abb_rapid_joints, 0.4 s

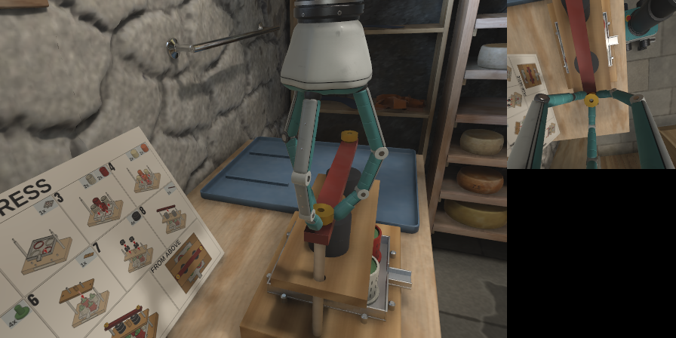R joints 102 -15 -92 78 101 -87 -45, 469 290 235, 0 0 -100, -74 68 0, 22, tips 0 -17 198, 16 8 199, -15 10 199. Torso joints 384. Base. Camera 428 622 453, 31 -85 -43, -95 -31 -6
MoveAbsJ [102.0,-15.1,-92.4,78.3,101.0,-87.1,-44.5], vmax, fine, tool0;
g_MoveTo 22.5;
Set_thumb [0.0,-17.3,198.2];
Set_index [15.6,8.2,198.8];
Set_middle [-15.0,9.8,198.9];
Set_torso [383.6];
Set_base [0.0,0.0,0.0];

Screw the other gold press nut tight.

MoveAbsJ [105.3,-15.6,-95.4,77.9,104.9,-84.3,16.5], vmax, fine, tool0;
g_MoveTo 7.6;
Set_thumb [0.0,0.7,192.2];
Set_index [-9.4,-2.7,188.8];
Set_middle [8.6,-6.3,188.6];
Set_torso [382.5];
Set_base [0.1,0.0,0.0];
